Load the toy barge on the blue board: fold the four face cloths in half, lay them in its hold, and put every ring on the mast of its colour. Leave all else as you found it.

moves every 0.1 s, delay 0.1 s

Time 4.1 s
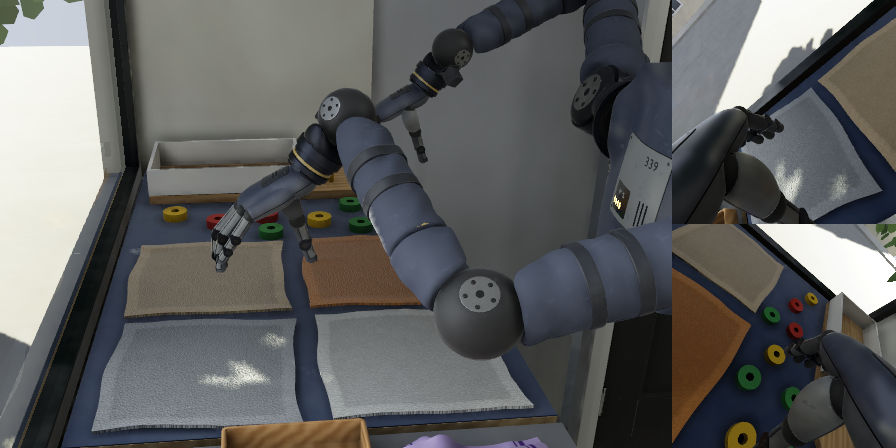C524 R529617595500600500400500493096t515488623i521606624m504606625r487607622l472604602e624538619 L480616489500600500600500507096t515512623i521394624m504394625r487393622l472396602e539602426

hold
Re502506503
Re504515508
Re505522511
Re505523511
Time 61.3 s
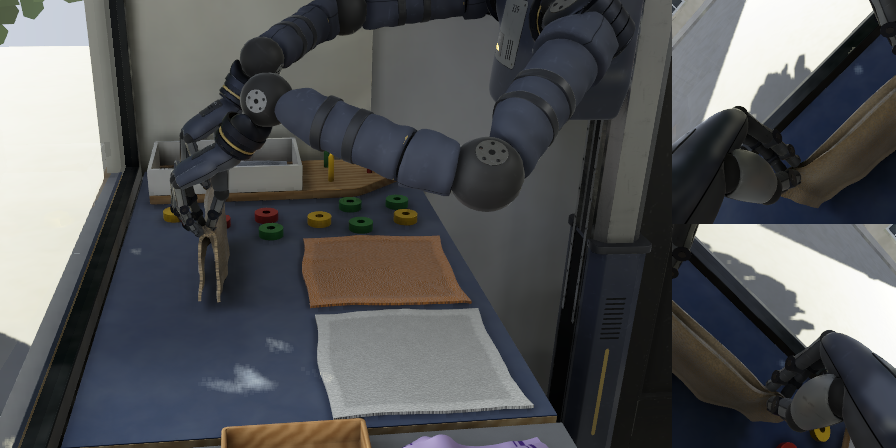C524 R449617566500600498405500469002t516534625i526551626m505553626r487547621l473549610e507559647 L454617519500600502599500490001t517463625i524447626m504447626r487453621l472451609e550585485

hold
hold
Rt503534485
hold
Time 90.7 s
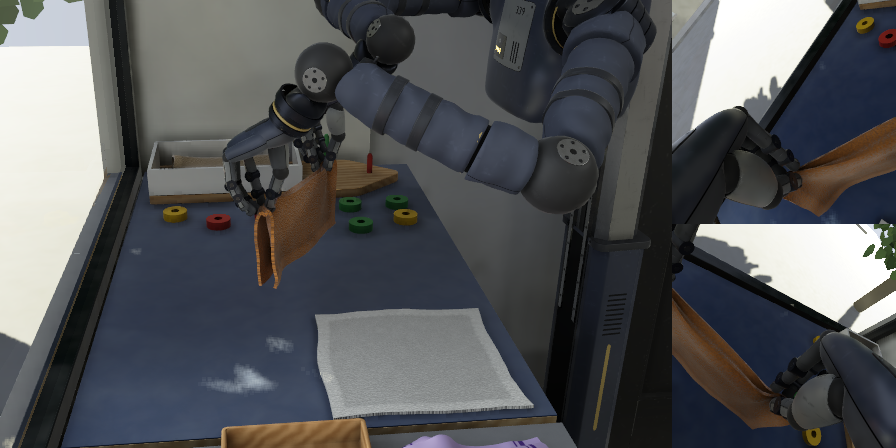C524 R496603546500600498402500520002t513535625i521552626m503553625r488547622l472549609e504548622 L475603505501600502592500462000t517467625i522451625m503451625r487453622l472451609e569581474

R486498483500504500500 L475498489499502500500m501509495
R487498484500504501500 L477498490499502500500
R488499485499503501500 L478499491500502501500
R489499486499503500500 L480499492500502501500
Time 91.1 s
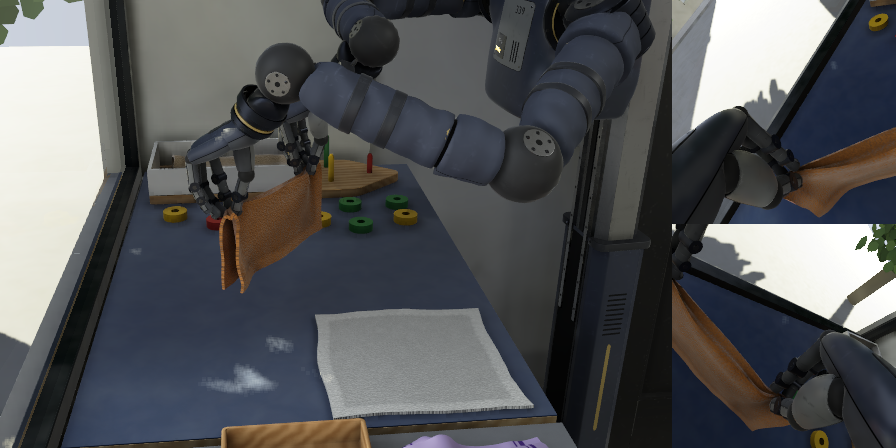C524 R489602539500600499403500526002t512535625i521552626m503553625r488547622l472549609e508548614 L464602501501600502591500459000t517467625i522451625m504452626r487453622l472451609e560579479

R490499488500503500500 L482499492
R491499490500503501500 L485499494500501500500
R493500491 L487499495500501500500
R494500493500501500500 L490499496
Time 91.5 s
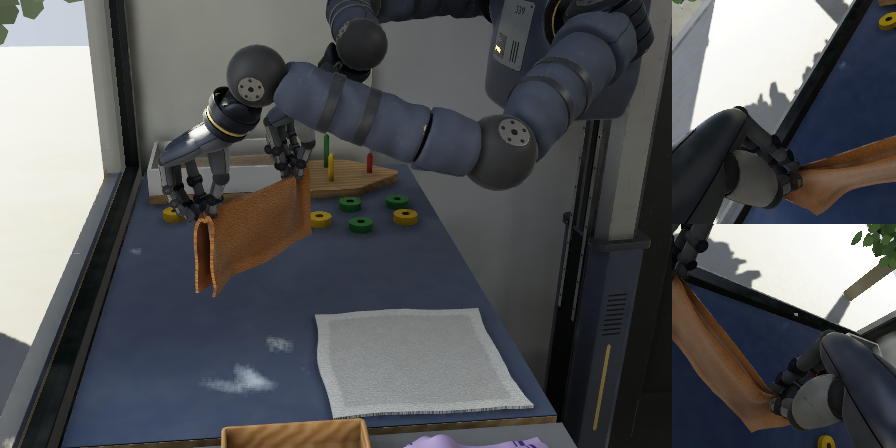C524 R485602534499600499405500530002t512535625i521551626m503553625r488547622l472549609e511549609 L456602498501600502590500457000t517467625i522451625m504452626r487453622l472451609e553577483

R495499495500501500500 L492499497499501501500
R498499497
hold
hold
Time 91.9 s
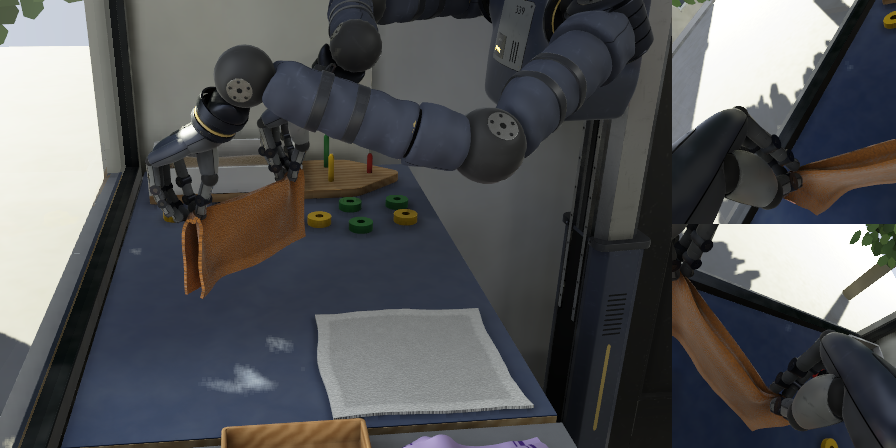C524 R483602532499600499405500531002t512535625i521551626m503553625r488547622l472549609e513549606 L454602497500600501590500456000t517467625i522451625m504452626r487453622l472451609e550575485

hold
L500500500
hold
hold
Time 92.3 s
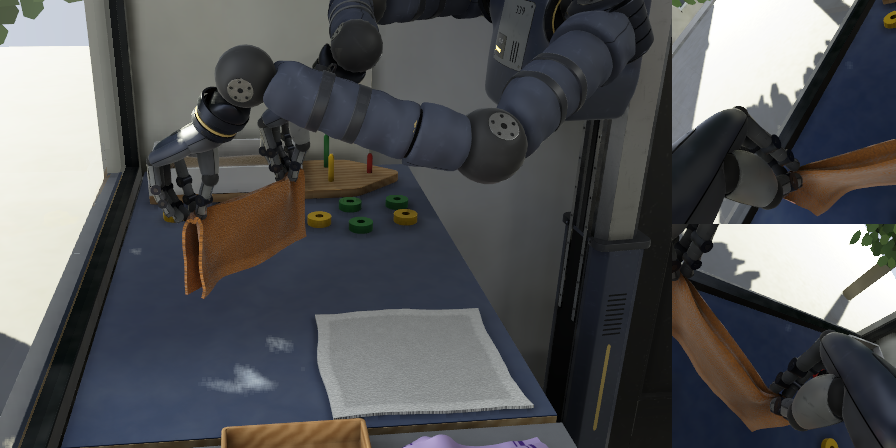C524 R483602532499600499405500531002t512535625i521552626m503553625r488547622l472549609e513549606 L454602496500600501590501456000t517467625i522451625m504452626r487453622l472451609e550575485

hold
hold
hold
L500500500500500499500
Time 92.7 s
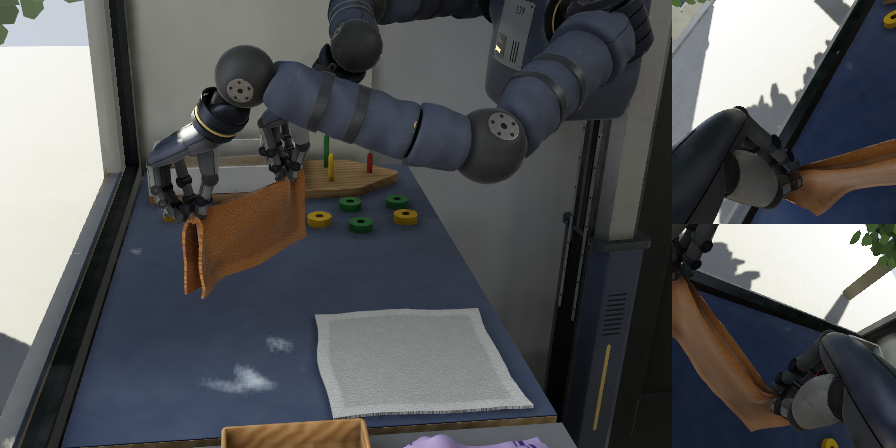C524 R483602532499600499405500531002t512535625i521552626m503553625r488547622l472549609e513549606 L454602496500600501590501456000t517467625i522451625m504452626r487453622l472451609e550575485

hold
hold
hold
hold
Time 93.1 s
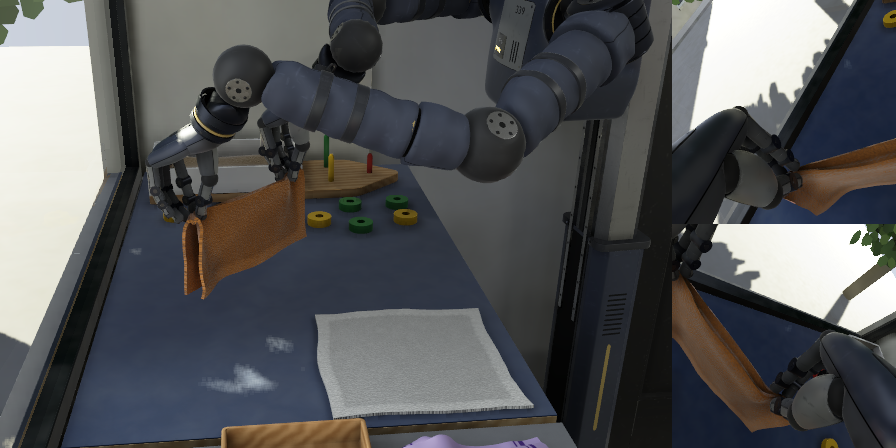C524 R483602532499600499405500531002t512535625i521552626m503553625r488547622l472549609e513549606 L454602496501600501590500456000t517467625i522451625m504452626r487453622l472451609e549575485

hold
B500500497
B500500489
B500500476
